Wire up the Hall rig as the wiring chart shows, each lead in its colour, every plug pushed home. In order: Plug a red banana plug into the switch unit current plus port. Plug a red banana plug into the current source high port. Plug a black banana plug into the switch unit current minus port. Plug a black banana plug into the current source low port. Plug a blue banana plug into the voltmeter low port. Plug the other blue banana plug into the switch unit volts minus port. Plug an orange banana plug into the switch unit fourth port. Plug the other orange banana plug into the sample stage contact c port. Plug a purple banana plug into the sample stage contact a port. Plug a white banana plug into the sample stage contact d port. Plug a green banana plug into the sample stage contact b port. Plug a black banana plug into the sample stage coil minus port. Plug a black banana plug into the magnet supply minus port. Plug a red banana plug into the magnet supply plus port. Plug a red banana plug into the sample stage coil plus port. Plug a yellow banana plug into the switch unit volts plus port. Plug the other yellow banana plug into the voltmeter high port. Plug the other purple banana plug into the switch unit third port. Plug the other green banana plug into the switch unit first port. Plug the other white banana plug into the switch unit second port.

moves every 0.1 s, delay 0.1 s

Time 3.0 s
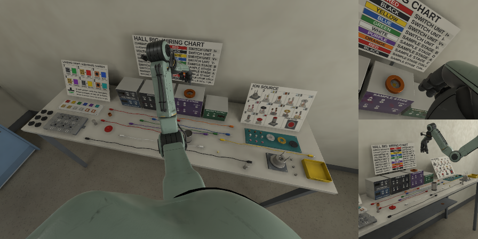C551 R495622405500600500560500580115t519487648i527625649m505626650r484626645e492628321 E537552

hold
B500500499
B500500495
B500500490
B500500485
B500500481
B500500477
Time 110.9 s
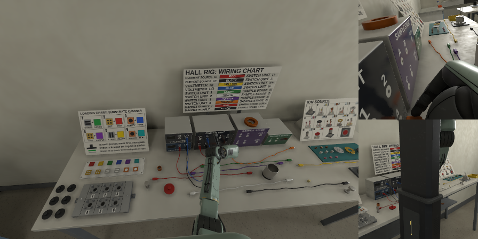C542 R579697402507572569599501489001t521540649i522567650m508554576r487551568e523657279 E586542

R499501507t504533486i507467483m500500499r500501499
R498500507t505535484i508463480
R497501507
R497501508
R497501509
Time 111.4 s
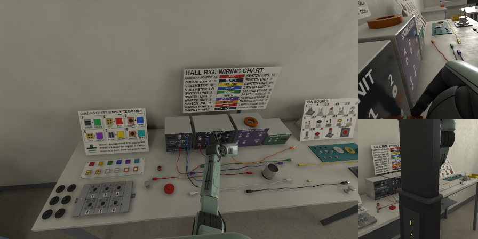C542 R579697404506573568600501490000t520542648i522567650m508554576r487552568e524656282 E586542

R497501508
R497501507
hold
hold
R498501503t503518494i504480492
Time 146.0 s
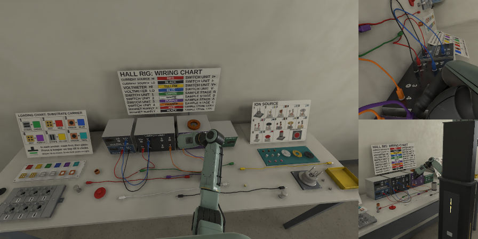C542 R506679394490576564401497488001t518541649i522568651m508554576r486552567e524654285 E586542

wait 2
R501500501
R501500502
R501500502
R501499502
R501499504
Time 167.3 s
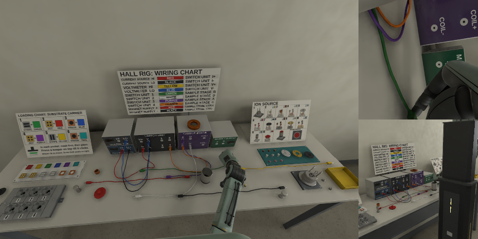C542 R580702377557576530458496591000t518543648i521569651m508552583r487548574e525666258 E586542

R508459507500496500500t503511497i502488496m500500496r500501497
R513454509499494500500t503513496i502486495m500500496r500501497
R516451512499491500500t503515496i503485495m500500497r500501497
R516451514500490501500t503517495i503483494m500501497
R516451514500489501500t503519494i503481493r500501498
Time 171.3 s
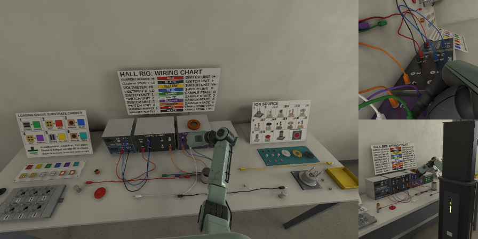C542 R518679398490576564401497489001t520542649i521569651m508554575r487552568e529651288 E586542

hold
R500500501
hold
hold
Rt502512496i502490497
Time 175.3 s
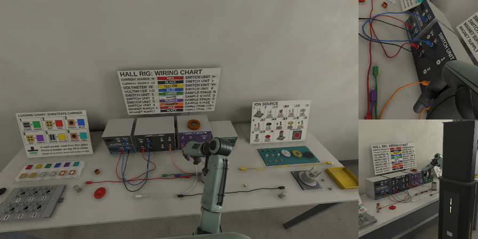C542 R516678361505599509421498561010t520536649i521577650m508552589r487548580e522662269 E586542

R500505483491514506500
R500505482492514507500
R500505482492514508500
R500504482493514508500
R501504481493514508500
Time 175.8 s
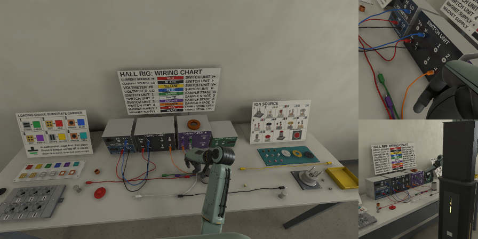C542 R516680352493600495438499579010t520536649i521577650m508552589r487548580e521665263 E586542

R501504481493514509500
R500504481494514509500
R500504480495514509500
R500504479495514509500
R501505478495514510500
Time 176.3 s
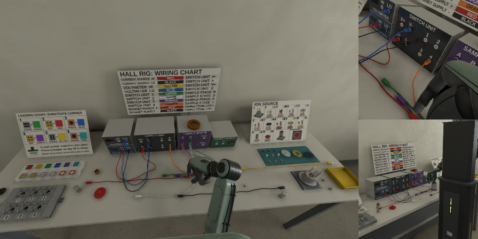C542 R515682341474596489462500592010t520536649i521577650m508552589r487548580e519668251 E586542

R501507478496514510500
R500509478497514510500
R500513479498513509500
R500518481498511508500
R500523487499507505500
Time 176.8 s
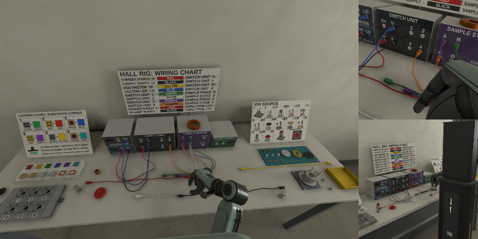C542 R515687329454588493487501599010t520536649i521577650m508552589r487548580e513670235 E586542

R500524493499504503500
R500515497
hold
R500500500
hold
R498500501
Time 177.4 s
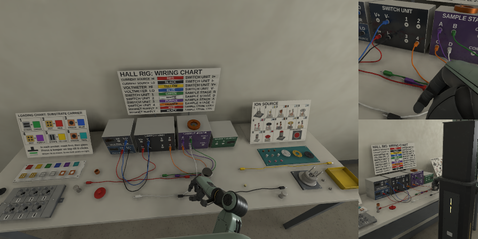C542 R514694326450586495492502600010t520536649i521577650m508552589r487548580e509670227 E586542

R491504503
R484509505
R480515506
R479518506
R484518503
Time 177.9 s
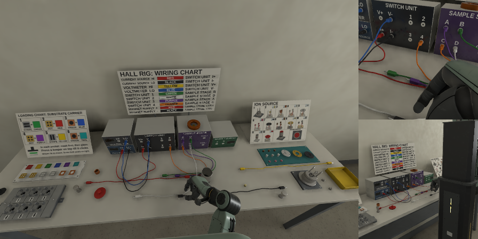C542 R507699329450586494492502600010t520536649i521577650m508552589r487548580e509670225 E586542

R491516501
R497512500501501500500
R499509500
hold
Rt499500500
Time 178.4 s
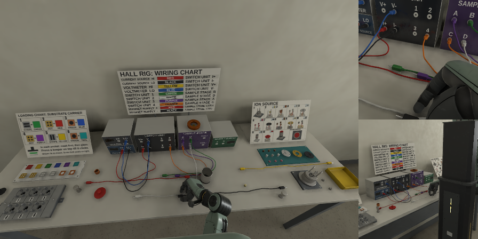C542 R504706329450586495493501600010t520536649i521577650m508552589r487548580e508670223 E586542

hold
Rt498499500
Rt498502500i500498500
Rt499505500i501495500
Rt499506500
Rt499506500i501494500
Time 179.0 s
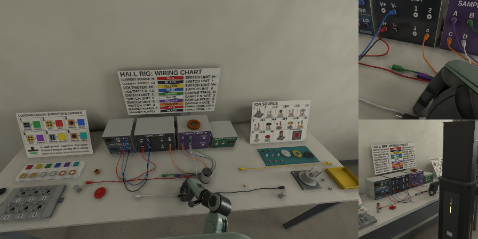C542 R504706329450586495493501600006t521537649i521574650m508552589r487548580e508670223 E586542

Rt498507499i500495500
Rt498507499i500495500
Rt498505498i500496499
Rt499513496i502489496m500500498r500500498
Rt500520494i503482494m500500496r500500496
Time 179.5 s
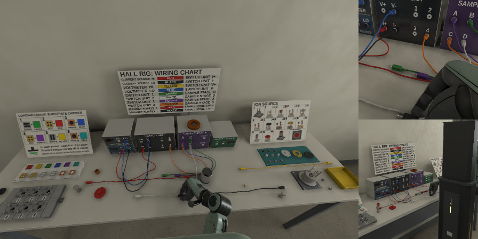C542 R504706329450586495493501600001t521541649i521569651m508552589r487548579e508670223 E586542

Rt500522493i503481493
R500501500m500500496r500500496
R501495500m500500496r500500497
R504486501500501500500m500500496r500500497
R506472502500505500500t500515495i502486495m500500496r500501497
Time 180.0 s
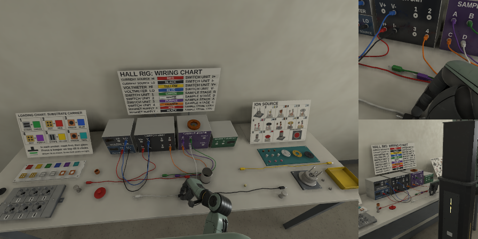C542 R504704329450586495493501600000t520543649i521569651m508553583r487548573e508670223 E586542

R508462502500509500500t500510497i501491497m500500496r500501497
R510458505500513500500t501511497i502490497m500500496r500501497
R512459508500516500500t501513496i502487496r500501497
R514465511500518500500t501515495i502485495m500501498r500501498
R517473513500519500500t502517495i503483494r500502499
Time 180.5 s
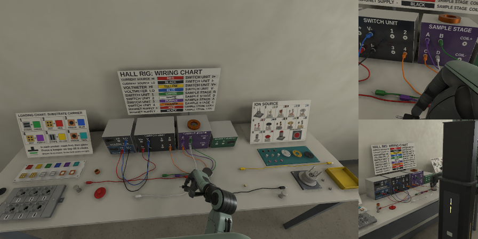C542 R510684333450587507516501599000t519543649i521569651m508553577r487550568e509670224 E586542

R521479516500518500500t502518494i503482493m500501499r500502499
R525484518500518500500t502520493i504480492
R528488521500519500500
R531492523500519499500i503481493
R533496525500518499500
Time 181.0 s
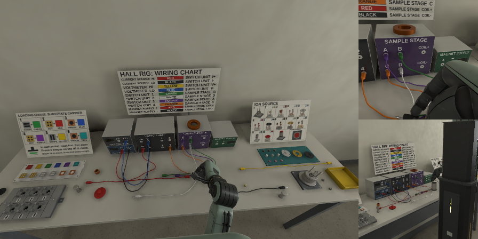C542 R525674345457586525553501585000t519543649i523569651m508554576r487552567e512670233 E586542

R534498527500519500500
R534501527500519499500
R534502528500519499500
R533504529500519499500
R531505529500519499500
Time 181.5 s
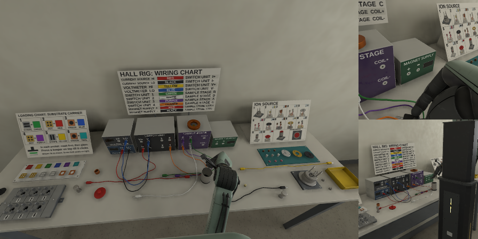C542 R542673359466586538577502564000t519543649i522569651m508554576r487552567e516669243 E586542

R527506529500519499500
R522506528500519499500
R513507527500519499500
R503507527500519499500
R489510525500519499500
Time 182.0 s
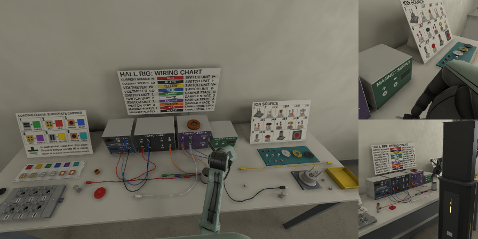C542 R555677375482586547594502533000t519543649i522569651m508554576r487552567e519666257 E586542

R477514524500518499500
R470524523500515499500
R470532523500511499500
R479534523500507500500
R489530523
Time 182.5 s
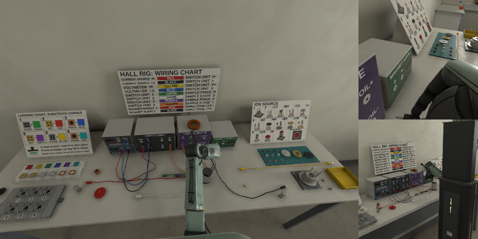C542 R543689388496586550600501506000t519543649i522569651m508554576r487552567e513663269 E586542

R496519520
R498509515
R499503507500500500500
R500500502t503517495i502483494
Rt503515496i502485495
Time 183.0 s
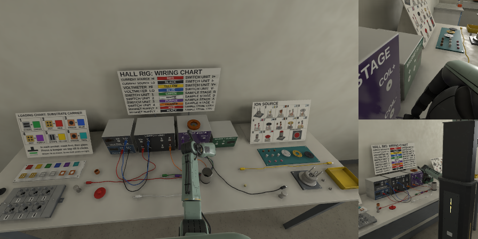C542 R541696396497587550600501504000t519543649i522569651m508554576r487552567e512659277 E586542

Rt503510497i502490497m500500499
hold
hold
hold
hold
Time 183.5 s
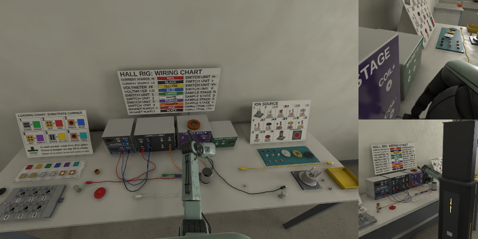C542 R541696396497587550600501504000t520543649i522569651m508554575r487552567e512659277 E586542

hold
hold
hold
hold
hold
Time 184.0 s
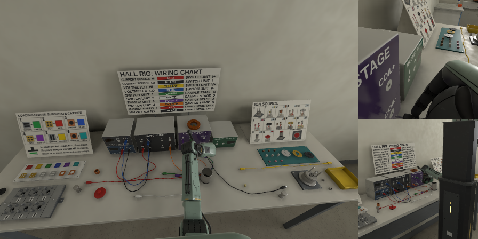C542 R541696396497587550600501504000t520543649i522569651m508554575r487552567e512659277 E586542

hold
R501500501
R501499502
R501499502
R501500502
R501500503
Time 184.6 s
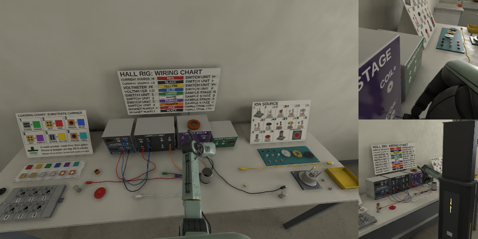C542 R541696397497587550600501504000t520543649i522569651m508554575r487552567e512659278 E586542

R500499504
R500499505
R500499505
hold
hold
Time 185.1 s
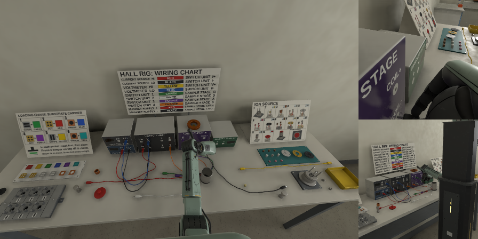C542 R541696399497587550600501504000t520543649i522569651m508554575r487552567e512658280 E586542

Ri501489496m500500501
hold
R499500500500501500500t502512497i502488496
R498500500501505500500t502518494i503483494m500500501r500499501
R497500500501508500500t502520493i503481493
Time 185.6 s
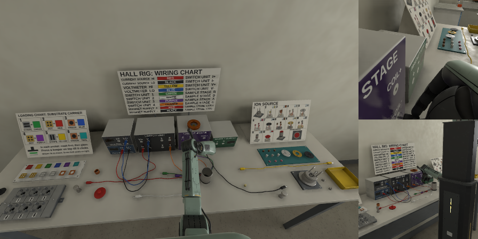C542 R541696399498586550600501503000t520543649i522569651m508554576r487552567e512658280 E586542

R497500502501506500500i503480493
R498500504t503519494m500500499r500500499
R499500506t504522492i504476490
R499501507t505526490i505472488
R498501506t505530488i506469486
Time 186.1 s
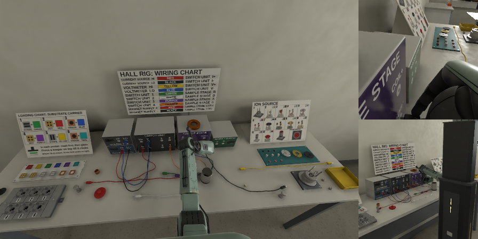C542 R540696401502586551600501495000t519543649i521569651m508554576r487551567e510656283 E586542

R498500507500500501500t506534485i507466483
R498501507t507537483i507463481
R497501508t508538482i508461479
R497501508
R498501507i508461480
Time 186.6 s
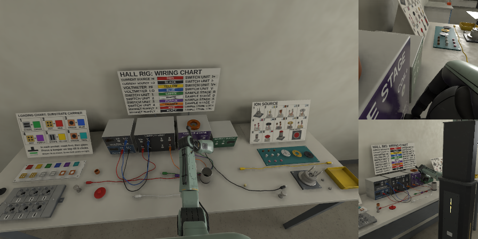C542 R540696403501586551600501495000t518545648i521569651m508554576r487551567e510655285 E586542

hold
hold
R499500503500500500500t504520493i504479492
R500500500t501500500i500499500
R500500500t500499500i499500500
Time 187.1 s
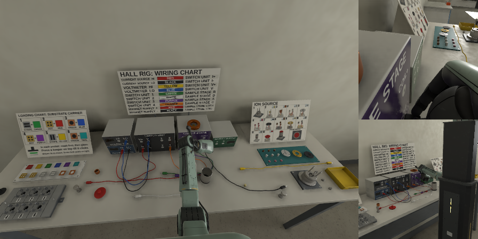C542 R540696402502586551600501494000t518544649i522570651m508554576r487551567e510655285 E586542

R500498499i499500500
R501489495t500500499i500500499
R502477490t500499500i500500499
R505466484499498500500t500495500i499504499m500500502r500499502
R509460481497495500500t501492500i499507500r500498506
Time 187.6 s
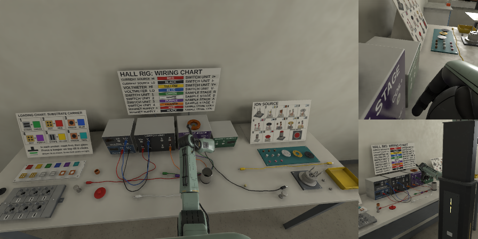C542 R541689399501586551600502495001t518542648i521571650m508554576r487551567e510656283 E586542

R514464481495491500500t501491500i499509500m500499508r500499507
R518471484494488500500i499506500m500499505r500499507
R522479488493486499500m499499508r500499506
R522483491492484498500m499500506r500499505
R521486492492483498500m500500506
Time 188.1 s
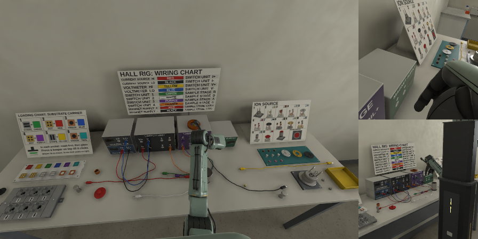C542 R549673390493591541599501516015t519532648i520581650m508552585r487549578e515658280 E586542

R520488493492484498500i500499500
R520489493493484497500
R519489494493484497500
R518490494493484496500
R518490494493484496500
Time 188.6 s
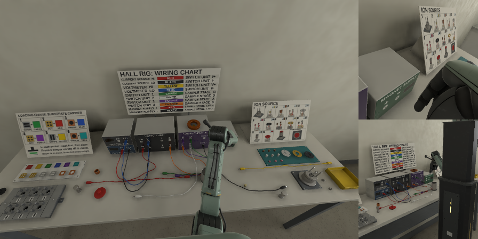C542 R561666385487597522588500548015t519532648i520580650m508552589r487548580e525655282 E586542

R518491493493484495500
R518491494494484495500
R518492494494484495500
R518492493495484494500
R518493493495484494500
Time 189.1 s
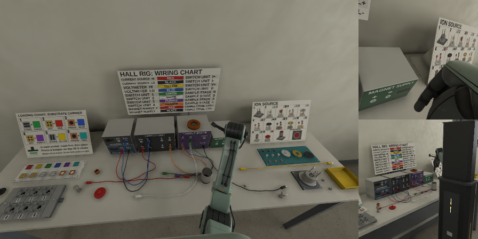C542 R570662381492599509571500570015t519532648i520580650m508552589r487548580e531653284 E586542

R518494492495484494500
R518494492496484493500
R519494492496484493500
R520495492496484493500
R519497492497484493500
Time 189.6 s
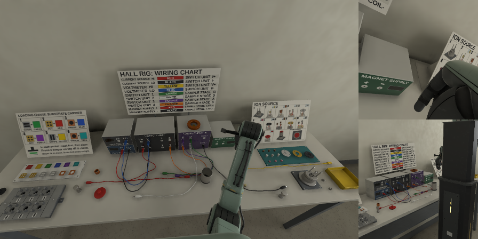C542 R581659377504600499546499589015t519532648i520580650m508552589r487548580e537651285 E586542

R517499493498486494500
R513499494499490495500
R507500496500495497500
hold
R500500500
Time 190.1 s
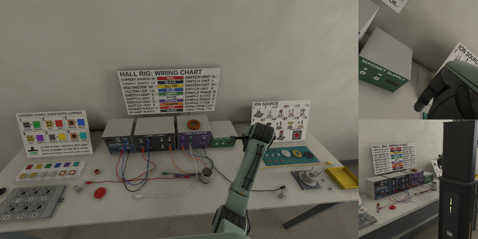C542 R588658374513599498528498596015t519532648i520580650m508552589r487548580e541650283 E586542

hold
B501500500
B508500500
B522500500
B535500500
B543500500
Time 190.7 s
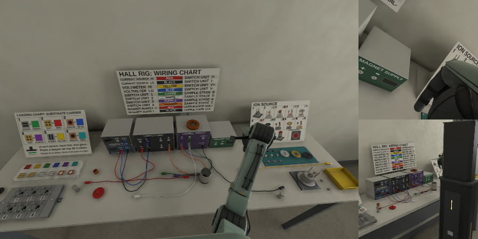C542 R589658374513599498528498596015t519532648i520580650m508552589r487548580e544651283 E586542

B544500499
B538500499
B527500500
B513500500
hold
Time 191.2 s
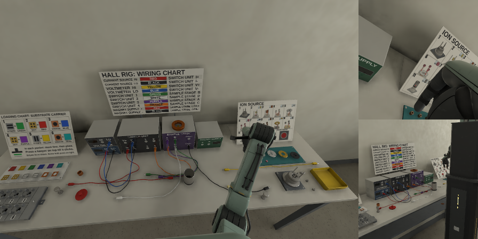C542 R587659374512599498528498596015t519532648i520580650m508552589r487548580e541650283 E586542

hold
hold
hold
hold
hold
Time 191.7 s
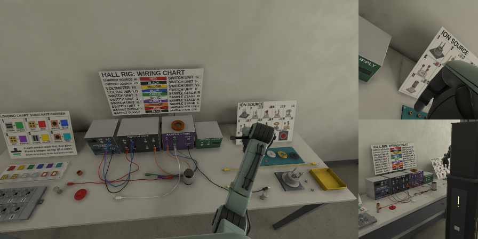C542 R588658374513599498528498596015t519532648i520580650m508552589r487548580e542650283 E586542

hold
R503504495500496498500
R508510490499492496500
R512514485499489495500
R513515483499486493500
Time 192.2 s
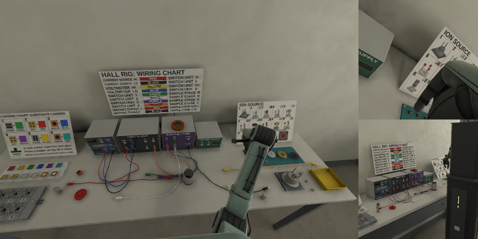C542 R590661372516599498522498597015t519532648i520580650m508552589r487548580e542652281 E586542

R513516482499485492500
R513516482500485492500
R513516482501484492500
R514515482501484492500
R514514482501484493500
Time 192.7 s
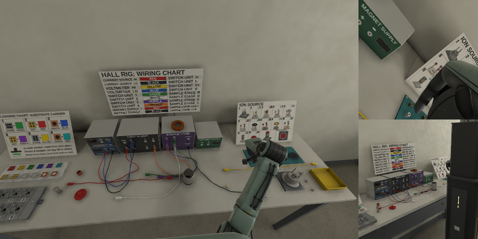C542 R597669362530595504494497600015t519532648i520580650m508552589r487548580e542657271 E586542

R513514482501485493500
R513513482502485492500
R513512482503484492500
R513511482503484493500
R513511482503485493500
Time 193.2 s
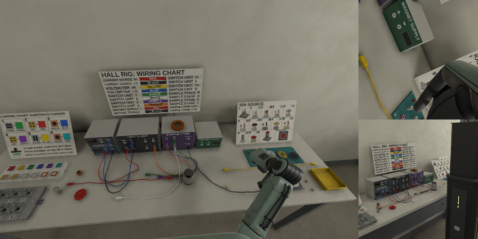C542 R605676353541589519464497593015t519532648i520580650m508552589r487548580e542661261 E586542

R514511482504485493500
R515510481504484494500
R515511480504484494500
R515513481505485494500
R514517483505487495500
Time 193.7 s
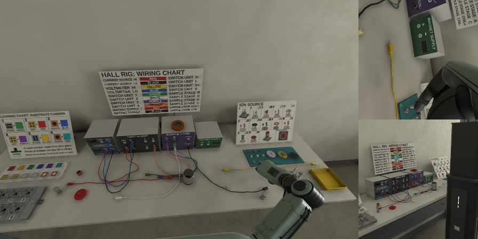C542 R613681344543582538437497578015t519532648i520580650m508552589r487548580e545662254 E586542

R512521485504489496500
R508524490502493498500
R504523495500497499500
R501515498
R500505500500500500500
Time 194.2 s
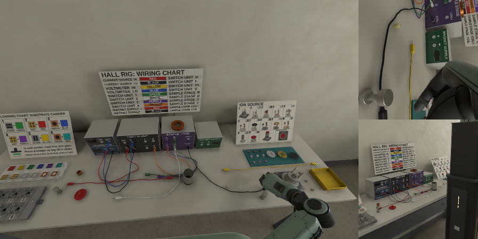C542 R618693338540576550425496566015t519532648i520580650m508552589r487548580e547662251 E586542

hold
hold
R499511500
R499522501499501500500
R499525501
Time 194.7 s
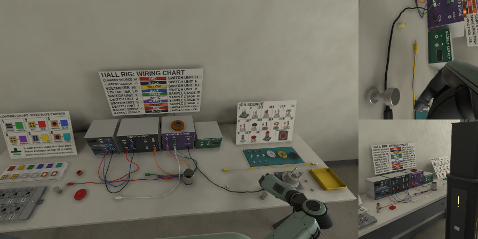C542 R618696338540576551425496566015t519532648i520580650m508552589r487548580e547662250 E586542

R500521500500501500500
R500516499
R500510499
R500505500
hold
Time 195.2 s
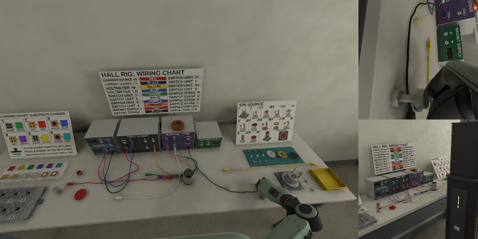C542 R618706338541577550426497567015t518532648i520580650m508552589r487548580e545663250 E586542

Rt502500501
hold
Rt502501500i500497500
Rt502504500i501494500
Rt502506500i501494500
Ri501493500
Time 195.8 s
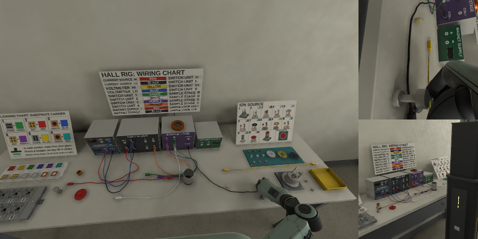C542 R618706338541576550426497567012t518534649i520577651m508553589r487548580e545663250 E586542

Rt501506500i501493500
Rt501506500i501492500
Rt501505500i501491499
hold
Rt501507498i502489497m500500499r500500499
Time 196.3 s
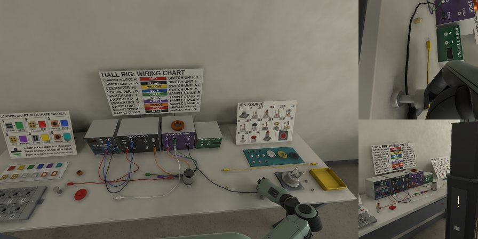C542 R618706338541576550426496567002t519541649i521572652m508553589r487548580e546663250 E586542

Rt502513495i503483494m500500496r500500496
R500502499t502519493i504478491
R498496499t502517494i504480492m500500496r500500496
R494489500499499500500t503518494m500500496r500500497
R484479504500498500500t503515495i502485495m500500496r500500497
